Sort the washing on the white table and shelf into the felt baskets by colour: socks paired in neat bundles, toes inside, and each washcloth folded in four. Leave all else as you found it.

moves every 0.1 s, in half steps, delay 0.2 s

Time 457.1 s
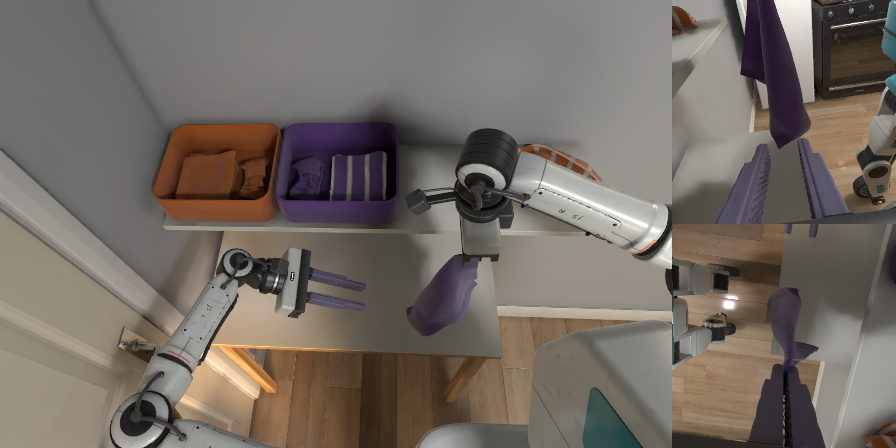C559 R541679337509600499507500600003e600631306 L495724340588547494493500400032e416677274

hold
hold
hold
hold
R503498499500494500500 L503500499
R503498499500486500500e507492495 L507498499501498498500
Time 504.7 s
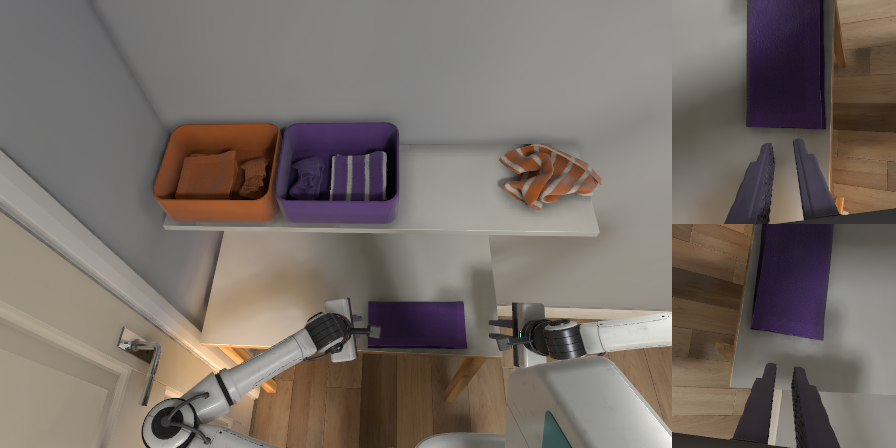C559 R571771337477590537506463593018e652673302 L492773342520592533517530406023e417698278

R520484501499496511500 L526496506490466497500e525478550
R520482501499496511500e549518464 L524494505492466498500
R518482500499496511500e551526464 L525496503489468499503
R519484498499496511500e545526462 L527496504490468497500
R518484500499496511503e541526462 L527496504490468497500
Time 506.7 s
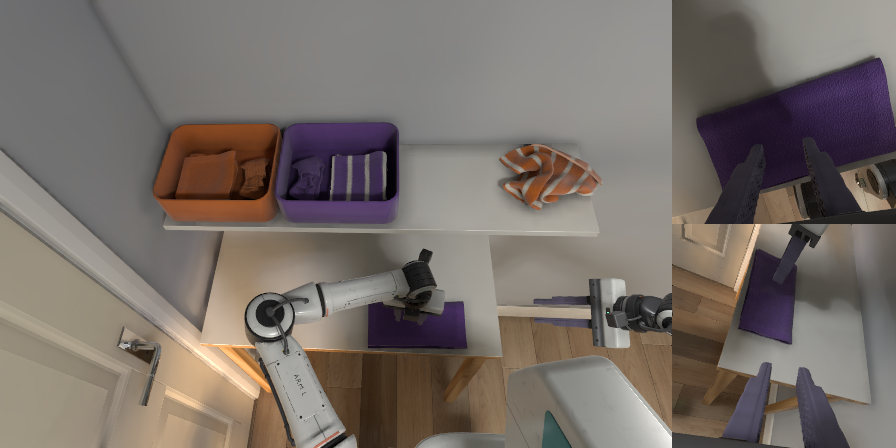C559 R591750341437571530506466594028e684692265 L524779348500600503599501486043e456695320

R511484505501498507500 L513534502498490499500
R509488504501498507500 L504534500500496500500
R507492503 L499528502500498500500
R504494502501498503500 L500516500
L500504500
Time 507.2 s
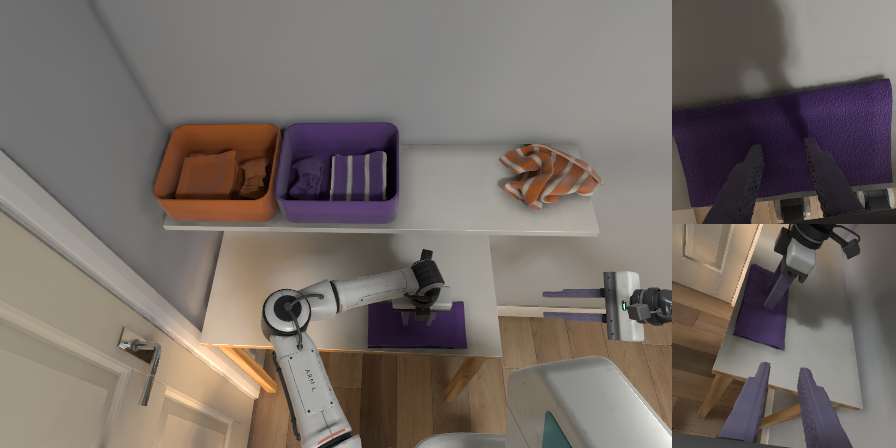C559 R594746342431567529507466594031e685694263 L527788348500600500600500497046e460699322

R500500500
hold
L500500500
L500506500
L500512500
L500514500
L500512500
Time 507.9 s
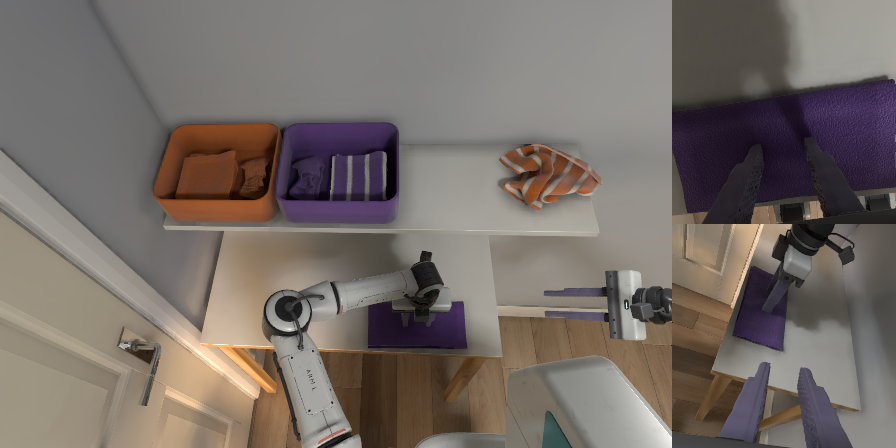C559 R594745343431566529506466594031e685694262 L527789348500600500600500497046e460700322

L500508500
hold
hold
L500506500500500500490
L500506500500500500490
L500506500500500500490
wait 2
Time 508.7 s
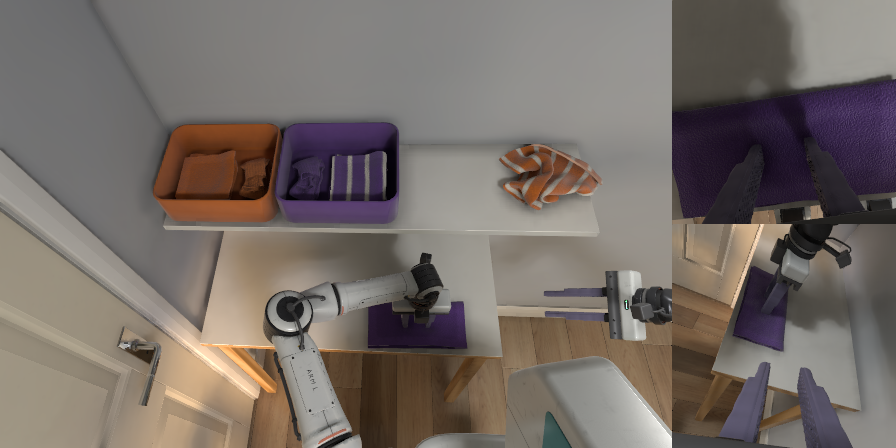C559 R594745342431566529506466594031e685694263 L527790348500600500600500497046e460701322

hold
L500506500500500500493
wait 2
L498506499
L498506499498500499490
L498506499498500499490
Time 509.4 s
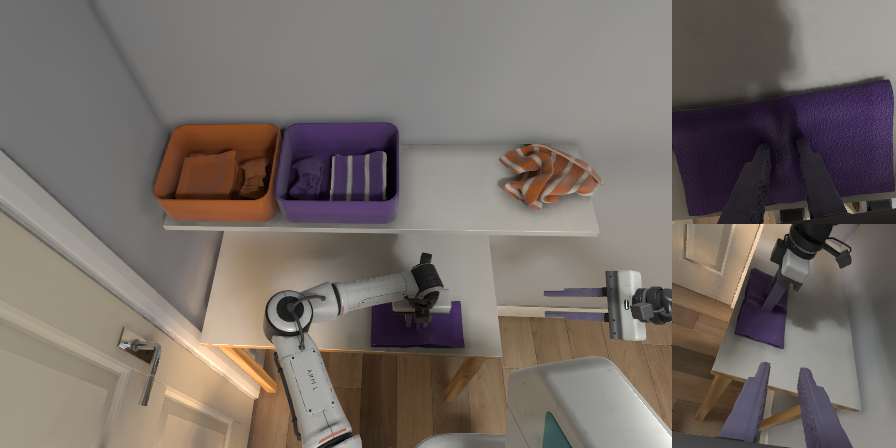C559 R594745342431566529506466594031e685694263 L527790348500600500600500496030e460701322

hold
hold
L498506499500500500495
hold
hold
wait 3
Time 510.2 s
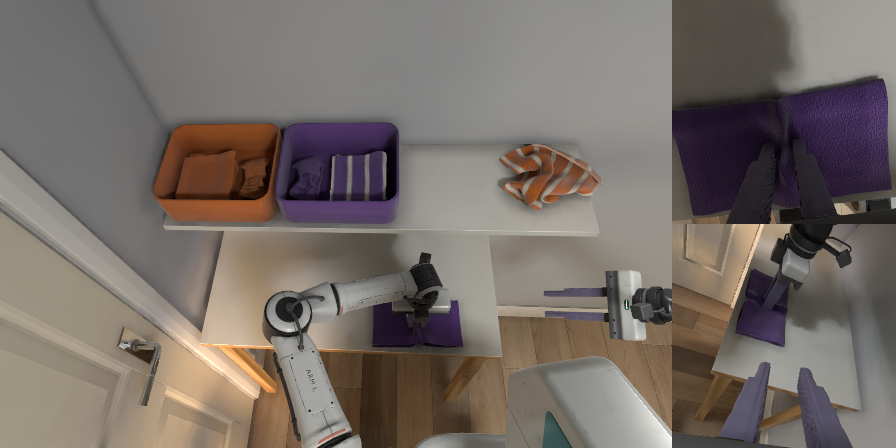C559 R594745342431566529506466594031e685694262 L527790348501600500600499496016e460701322

hold
hold
L500500500
hold
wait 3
L500502500500500500497
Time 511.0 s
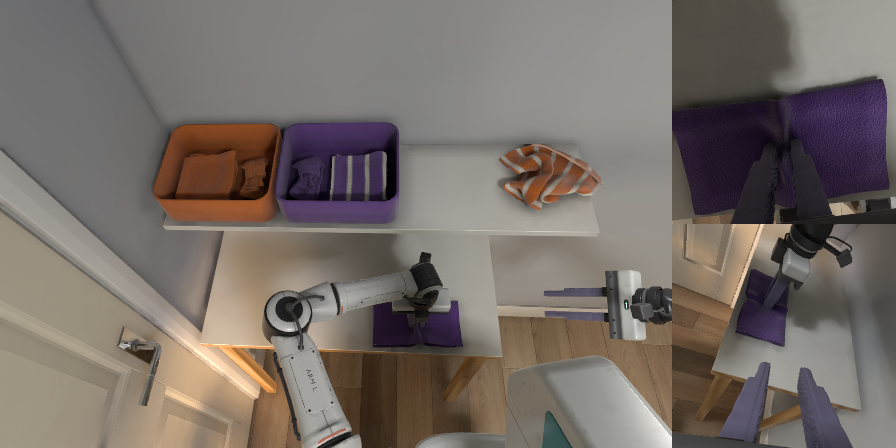C559 R594745342431566529506466594031e685694262 L527790348500600500600500496016e460701322

L500504500
hold
L500504500500500500497
hold
L500504500500500500497
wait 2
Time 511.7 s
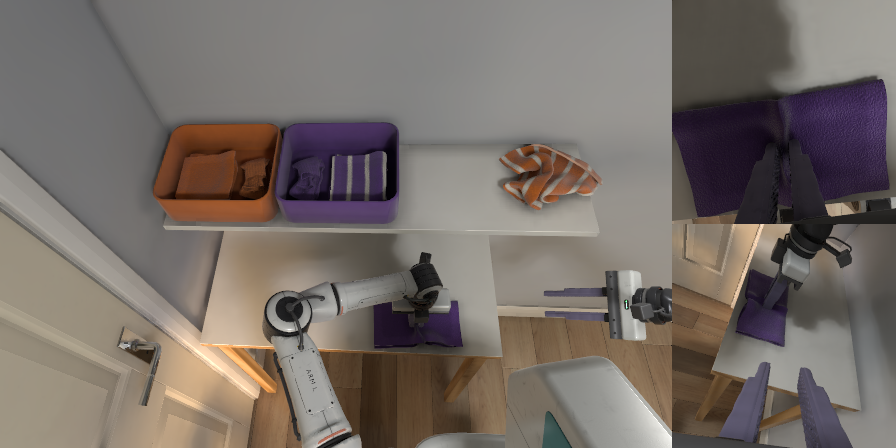C559 R594745342431566529506466594031e685694262 L527790348500600500600500496010e460701322

hold
L500504500500500500497
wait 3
L500490500503500499500
L498474499504500500500
L499458497507502499500
L501446498509504500500
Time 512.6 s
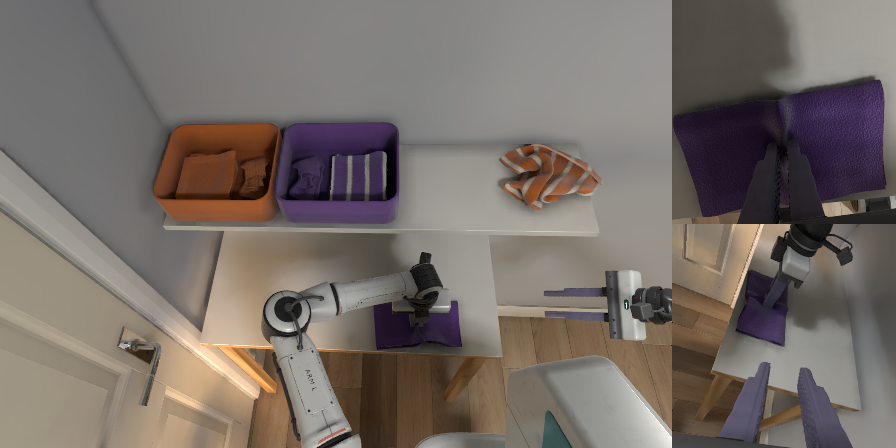C559 R594745343431566529506466594031e685694263 L527788348501600502600500496009e459699322

L500442496509510500500
L499444493509514500500
L499448493508518502500
L498452495507520503500
L497466496505524503500
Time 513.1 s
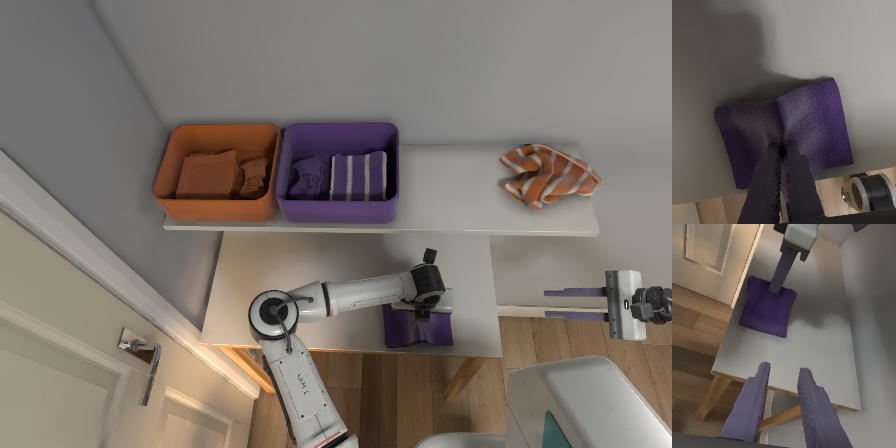C559 R594745342431566529506466594031e685694262 L527772347501599511599500486008e455692319

L497478496503528504500
L497482496502530505500
L497482496502532505500
L495482496503532504500e495484493
L495482497503530504500
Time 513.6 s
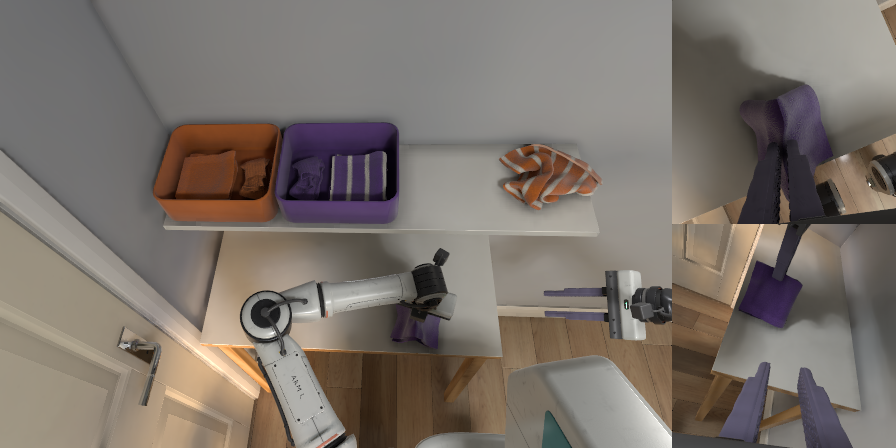C559 R594745343431566529506466594031e685694262 L526765346501599514592505461008e453688318

L495482497502530505500
L497482496502532505500
L497484496503532504500
L497482496503530504500
L497482496502530505500
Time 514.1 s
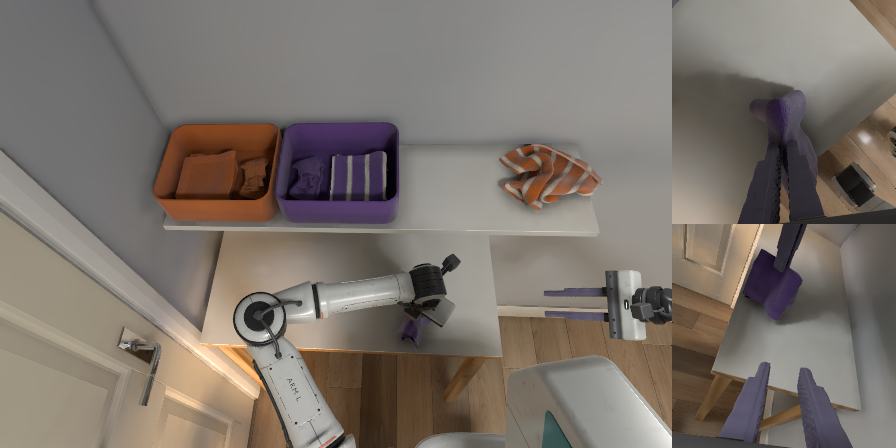C559 R594745343431566529506466594031e685694262 L525760345502599516576509436008e451685316

L495482497502530505500
L486480498502530505500
L479480498504532506500
L476478499504532506500
L474478499504530506500
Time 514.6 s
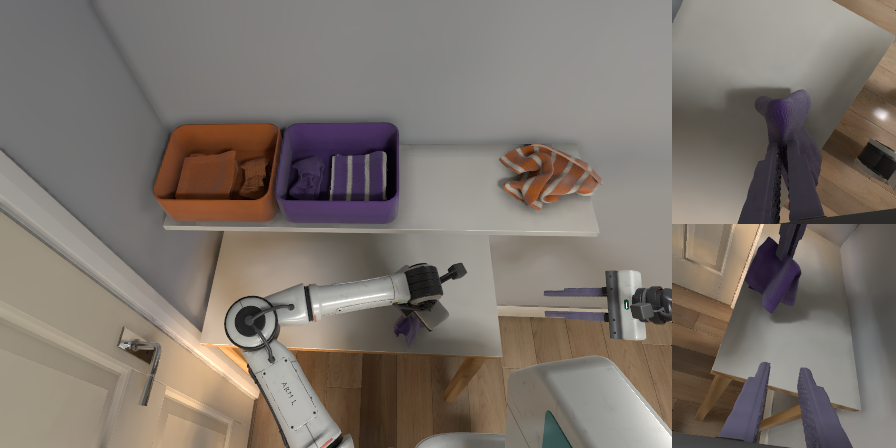C559 R594745343431566529506466594031e685694262 L522755344502598519553515417008e448683313

L472478498503528508500
L474478499505530509500
L474478499505530507500
L474478499504530506500
L474478499503530508500e477490478
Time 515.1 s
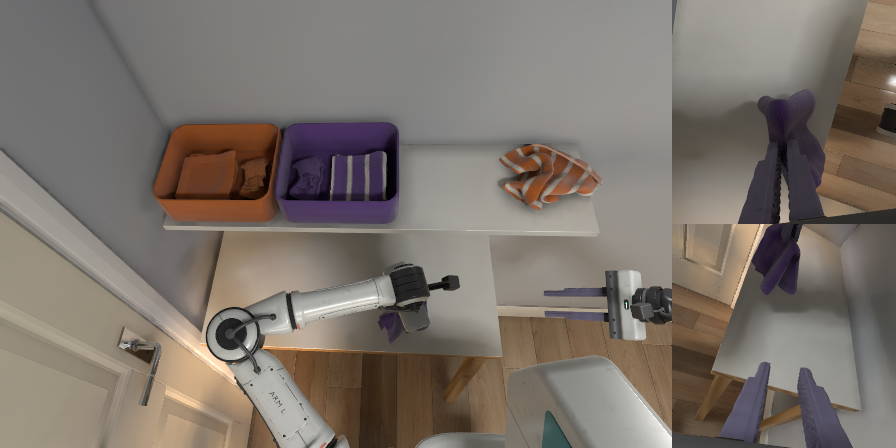C559 R594745343431566529506466594031e685694262 L515749344501597522527521406008e442682308

L474480499503530508500
L478482500504526506500
L480482499504524506500
L485486499502518505500
L489490499503512504500
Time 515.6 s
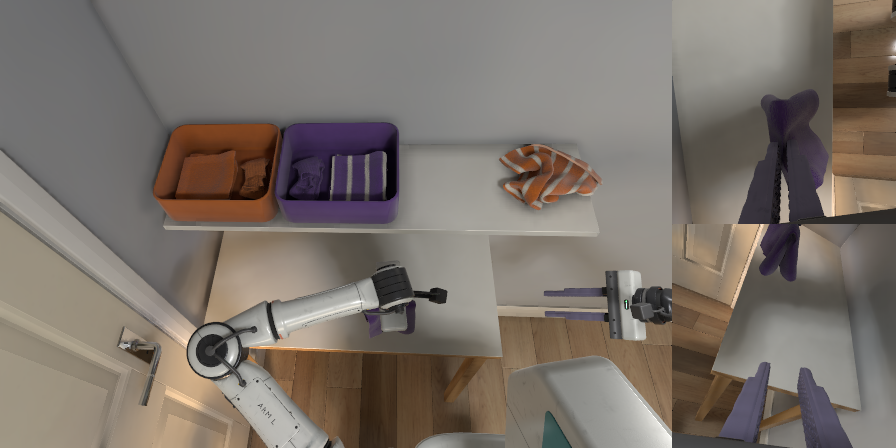C559 R594745343431566529506466594031e685694262 L508743343502597525500525403008e436681302

L493496501502508501500
hold
hold
hold
hold
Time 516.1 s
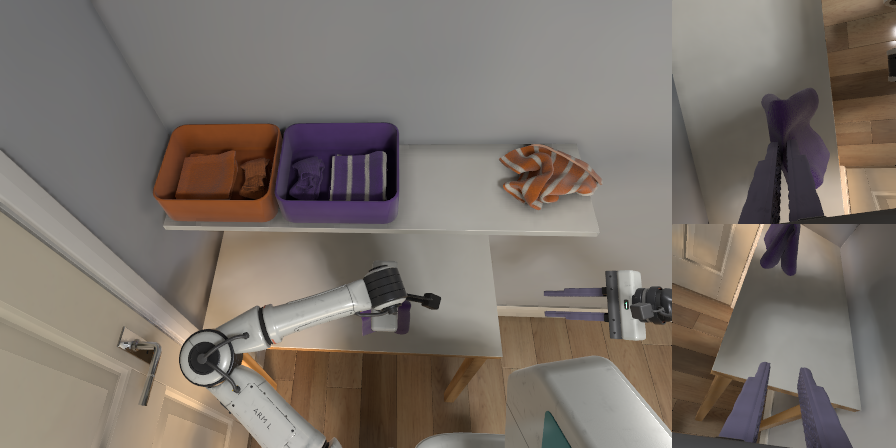C559 R594745343431566529506466594031e685694262 L506742343502597526493526404008e434682301

hold
hold
hold
hold
hold
hold
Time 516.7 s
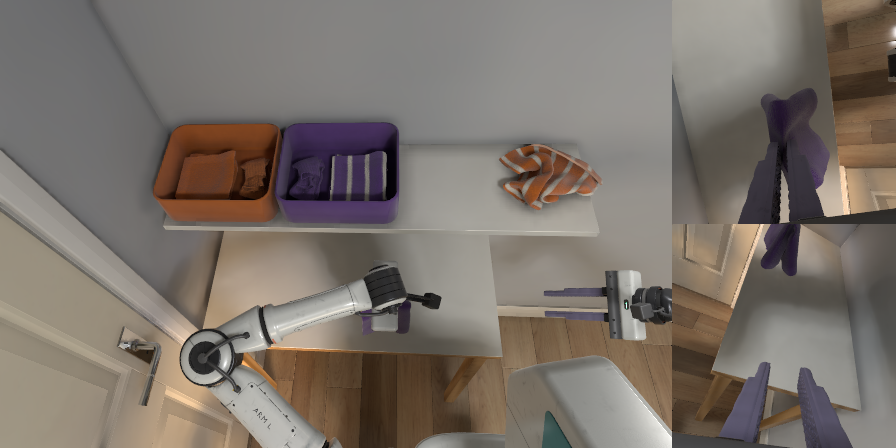C559 R594745343431566529506466594031e685694262 L506742343502597526493526404008e434681301

hold
hold
hold
hold
hold
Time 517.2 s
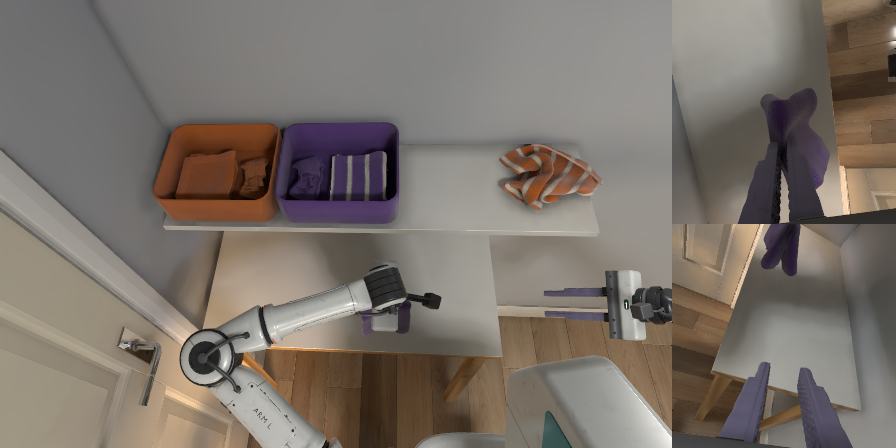C559 R594745343431566529506466594031e685694262 L506742343502597526493526404008e434681301

hold
hold
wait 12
R500496500 L500496500
R500486500e500486500 L500486500e502484501
R500472500e500470500 L500470500e502466501
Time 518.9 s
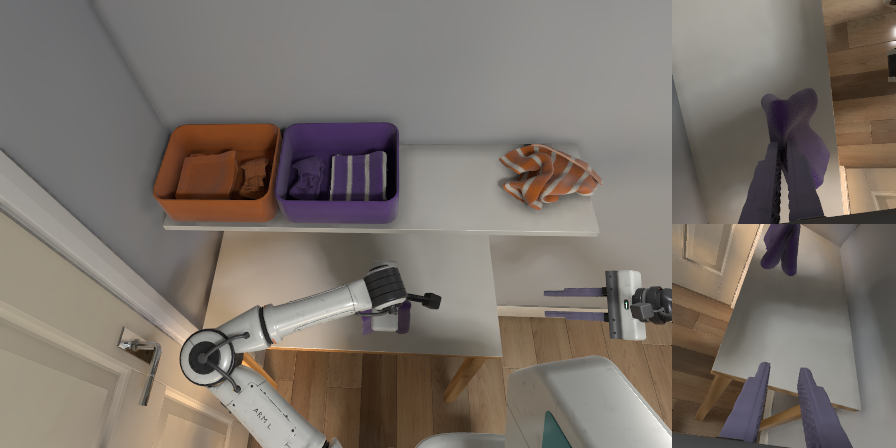C559 R594745342431566529506466594031e685694262 L506742343502597526493526404008e434681301

R500460500e500458500 L501458498e500456500
R500450500e500454500 L501450498e502454501
R500444500e500452500 L500446500e503452499
R500454500e500456500 L500452500e501456498
R500462500e500462500 L500462500e500462500
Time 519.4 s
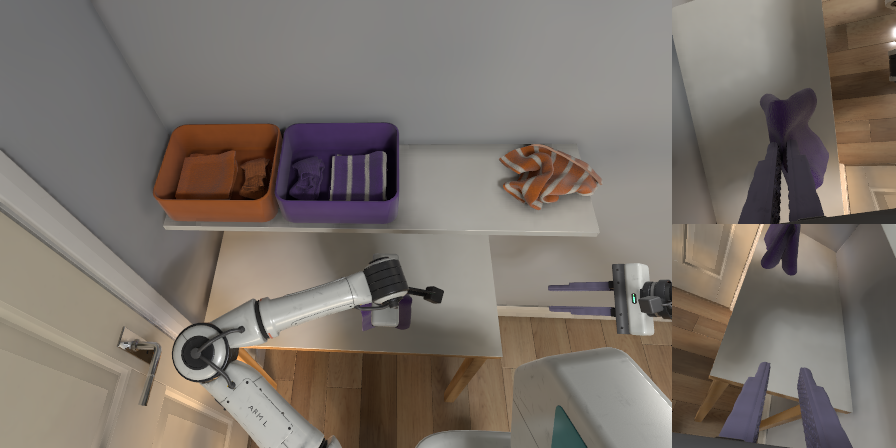C559 R594735343431566529506466594031e685683262 L507731343502597526493526404008e435670301

R500462500e500462500 L500462500e502462501
R500464500e500462500 L500462500e500462500
R500464500e500462500 L500462500e500462500
R500466500e500462500 L500466500e500462500
R500476500e500466500 L500476500e499466502
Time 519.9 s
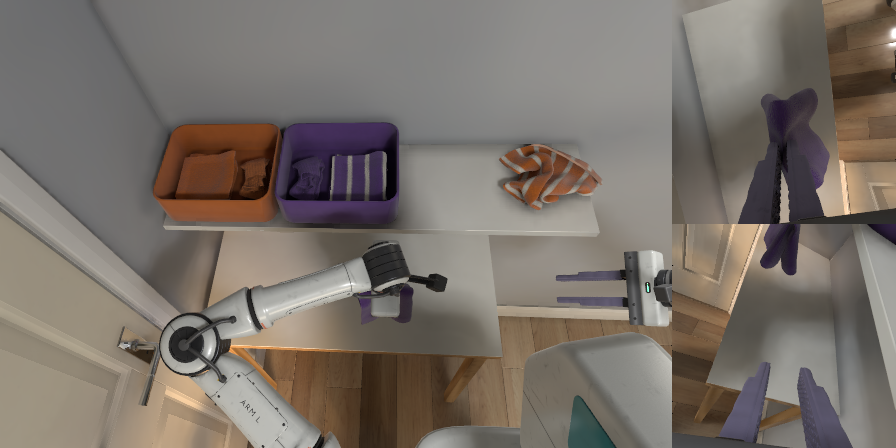C559 R594723343431566529506466594031e685672262 L507720343502597526493526404008e435659301

R500490500
hold
hold
hold
hold
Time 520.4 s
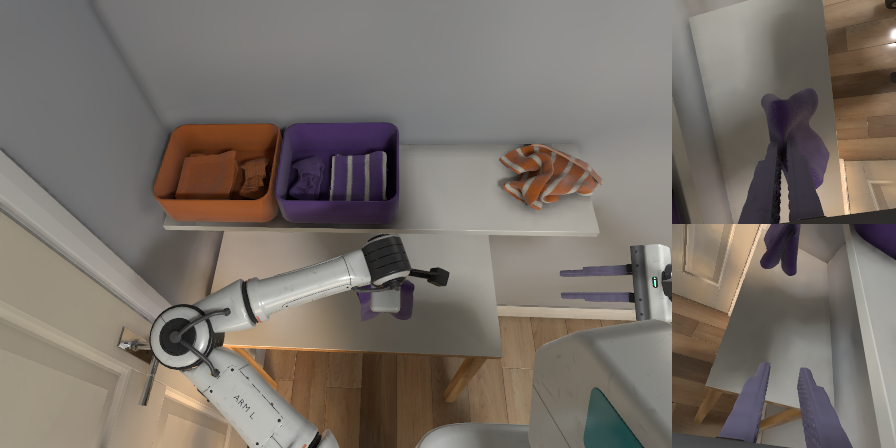C559 R594719343431566529506466594031e685668263 L507716343502597526493526404008e434655301

hold
hold
hold
hold
hold
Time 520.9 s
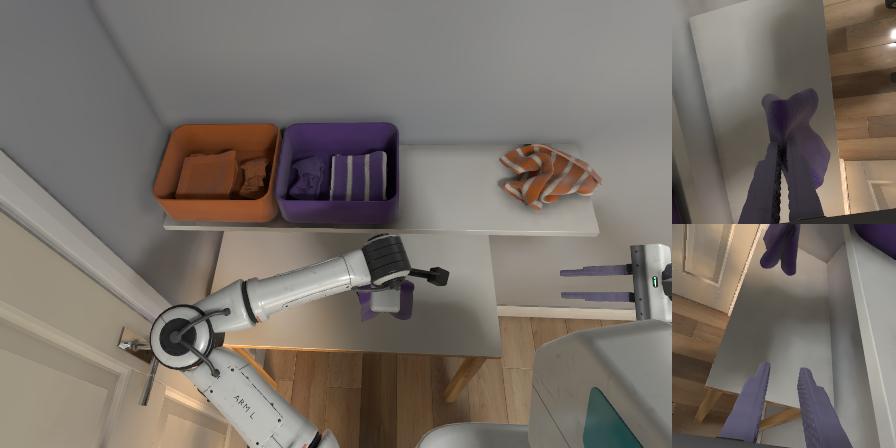C559 R594719343431566529506466594031e685668263 L506716343502597526493526404008e434655301

hold
hold
hold
L497486501502500501500
L493468501504500500500
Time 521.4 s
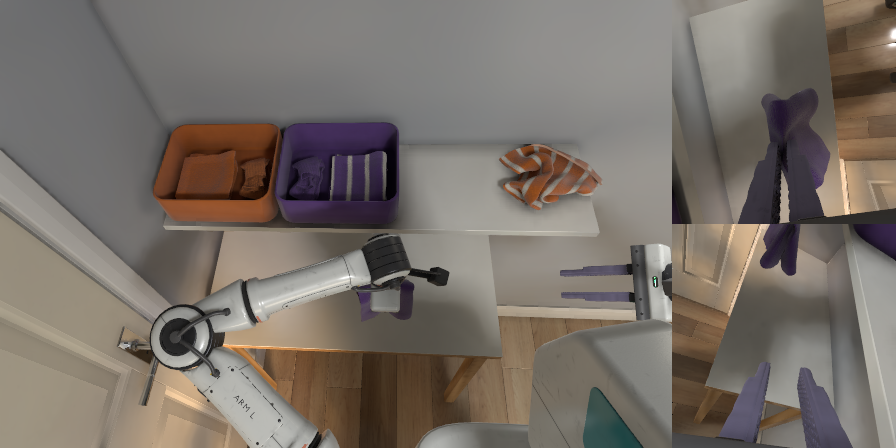C559 R594719343431566529506466594031e685668263 L506716343502597526493526404008e434655301

L490452502507500499500
L488442503507502499500
L487438505506502501500
L487438505506500501500
L487438505509500500500
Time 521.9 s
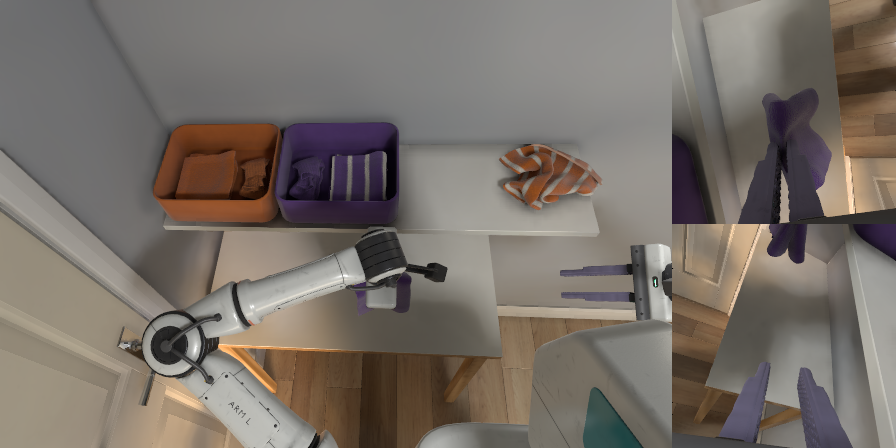C559 R594719343431566529506466594031e685668263 L504704344503595531493531405008e433652297

L488438503509500500500
L487438505509500500500e497478483
L489438510511500501500
L489438513513500500500
L490438515514500498500
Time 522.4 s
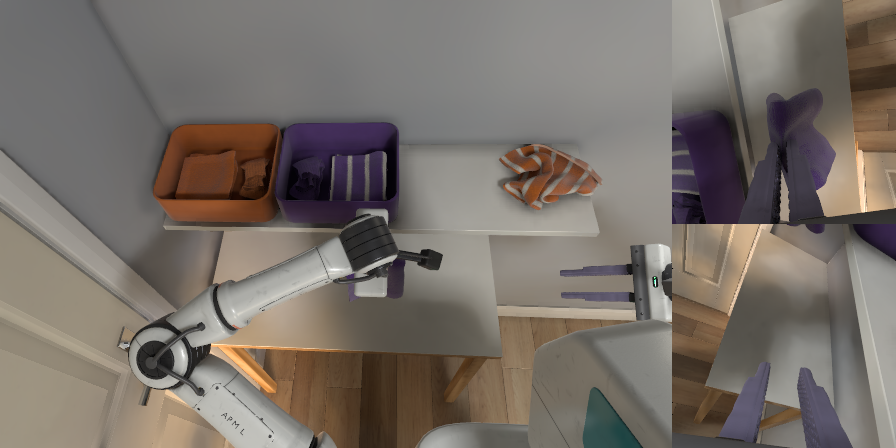C559 R594719343431566529506466594031e685668263 L500687345503592538494538408008e432646293

L490438515513500500500
L492438516515500501500
L492438516516500499500
L490436515514500498500
L490438515513500500500e503482488
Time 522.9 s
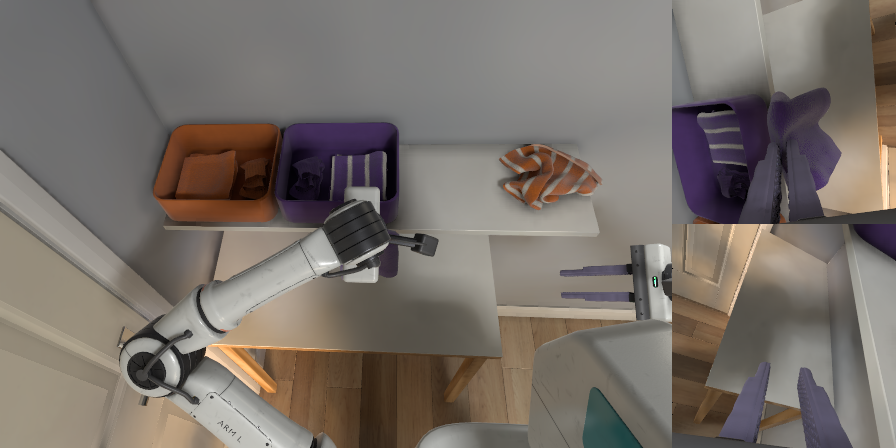C559 R594719343431566529506466594031e685668263 L498670349503587550494550414008e432643291

L492442521515500501500e505482489
L493460537516500499500
L491480556516500499500
L490490566516500499500
L492490567518500500500
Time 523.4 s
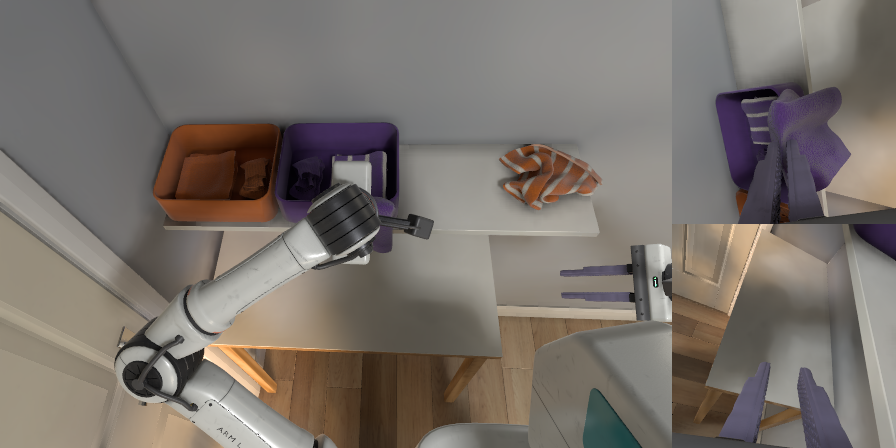C559 R594719342431566529506466594031e685668263 L496656357504579561494561421008e433641290

L494490564519500498500
L494490564519500498500
L491490565518500500500
L493492565516500499500e503506508
L498500564514500498500e504506511
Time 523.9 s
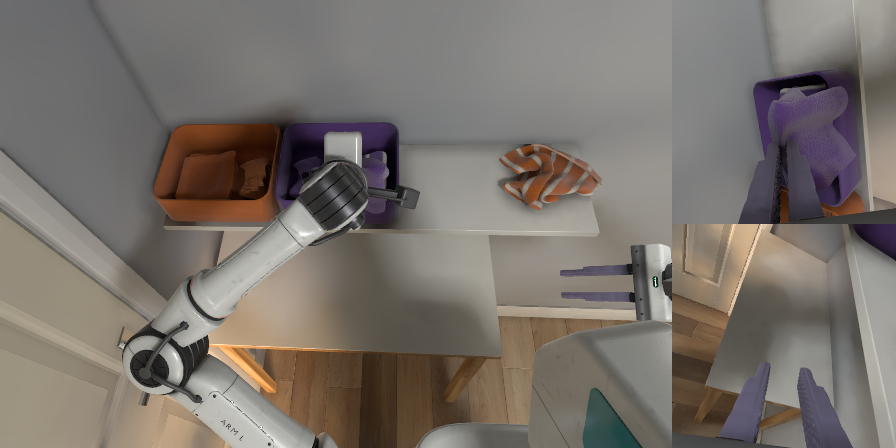C559 R594719343431566529506466594031e685668263 L493653375505569573495573432008e433644293

L502510561512500499500e507508517
L504514560509500500500
L504516560509500500500
L503514562510500498500
L504514560510500498500
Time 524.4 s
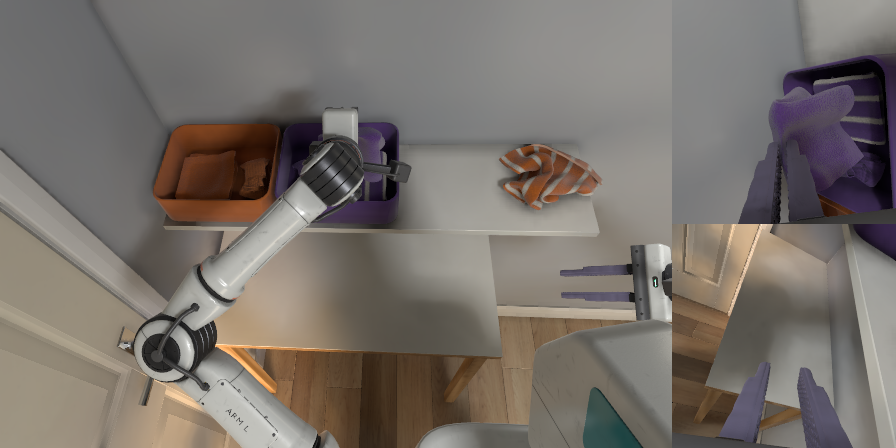C559 R594719343431566529506466594031e685668263 L493655393505561579495579439008e436646298

L504518560509500500500
L503520557509500500500
L504530551
L502538546
L502536541
